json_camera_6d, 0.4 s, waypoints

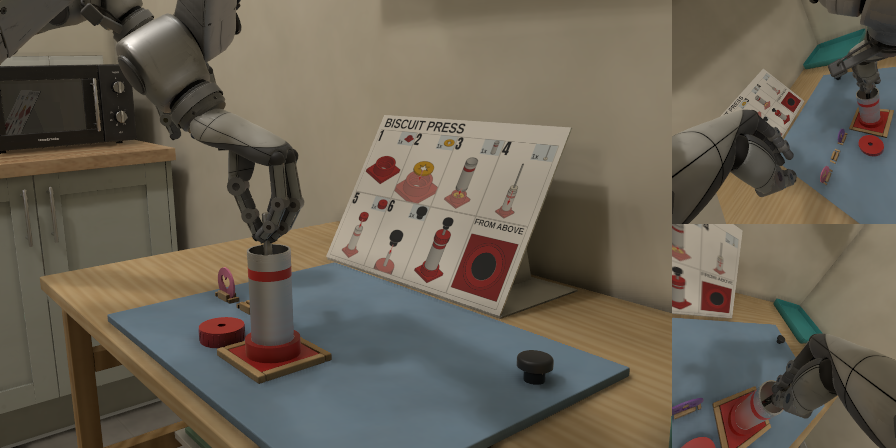R -79 5 816, 8 98 20, 96 -2 -28, 0, tips 16 37 134, 24 48 134, 6 58 135, -11 52 132. L -223 -141 1022, 2 97 22, -100 4 -8, 14, tips 16 -35 134, 25 -66 135, 7 -66 135, -11 -66 131. Camera 365, -2 -97 -23
{"right": {"position": [-0.079, 0.005, 0.816], "rotation": [0.271, -0.216, 0.938, 0.959, -0.021, -0.282], "gripper": 0.000, "thumb": [0.016, 0.037, 0.134], "index": [0.024, 0.048, 0.134], "middle": [0.006, 0.058, 0.135], "ring": [-0.011, 0.052, 0.132]}, "left": {"position": [-0.223, -0.141, 1.022], "rotation": [0.085, 0.222, -0.971, -0.996, 0.042, -0.077], "gripper": 0.014, "thumb": [0.016, -0.035, 0.134], "index": [0.025, -0.066, 0.135], "middle": [0.007, -0.066, 0.135], "ring": [-0.011, -0.066, 0.131]}}

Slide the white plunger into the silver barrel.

{"right": {"position": [-0.084, -0.029, 0.812], "rotation": [0.207, -0.218, 0.954, 0.975, -0.036, -0.220], "gripper": 0.006, "thumb": [0.016, 0.033, 0.134], "index": [0.025, 0.058, 0.136], "middle": [0.006, 0.064, 0.135], "ring": [-0.011, 0.059, 0.132]}, "left": {"position": [-0.223, -0.141, 1.022], "rotation": [0.085, 0.222, -0.971, -0.996, 0.042, -0.077], "gripper": 0.015, "thumb": [0.016, -0.035, 0.134], "index": [0.025, -0.066, 0.135], "middle": [0.007, -0.065, 0.135], "ring": [-0.011, -0.067, 0.131]}}
